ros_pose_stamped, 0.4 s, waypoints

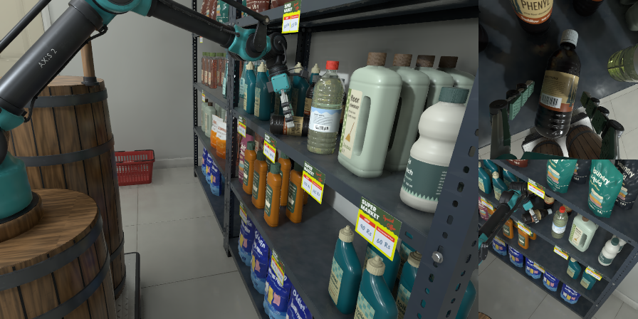R 45 781 912, 26 25 -93, 86 -50 10, 95. Camera 937 311 1130, -89 29 -34, 29 95 4
pose: {position: {x: 0.0453, y: 0.7813, z: 0.9122}, orientation: {x: -0.847, y: -0.500, z: -0.176, w: 0.043}}
gripper: {position: 0.0947}

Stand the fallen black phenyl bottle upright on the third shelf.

pose: {position: {x: 0.0508, y: 0.7901, z: 0.9085}, orientation: {x: -0.848, y: -0.504, z: -0.162, w: 0.035}}
gripper: {position: 0.0486}
